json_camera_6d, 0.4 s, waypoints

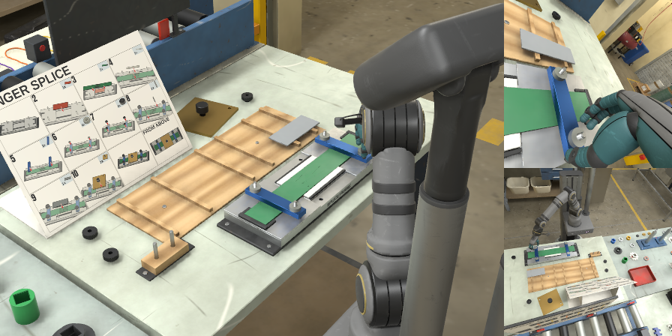R 246 -47 1595, 3 81 58, 4 -58 81, 37, tips 13 14 105, 20 63 105, 5 64 106. Base. Camera 953, -2 -81 -58
{"arm": {"position": [0.246, -0.047, 1.595], "rotation": [-0.999, -0.001, 0.047, 0.038, -0.585, 0.810], "gripper": 0.037, "thumb": [0.013, 0.014, 0.105], "index": [0.020, 0.063, 0.105], "middle": [0.005, 0.064, 0.106]}, "base": [0.000, 0.000, 0.000]}

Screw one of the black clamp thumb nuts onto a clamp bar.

{"arm": {"position": [0.111, -0.049, 1.553], "rotation": [-0.955, 0.195, -0.223, -0.294, -0.548, 0.783], "gripper": 0.041, "thumb": [0.013, 0.012, 0.105], "index": [0.020, 0.066, 0.105], "middle": [0.005, 0.066, 0.106]}, "base": [0.000, 0.000, 0.000]}
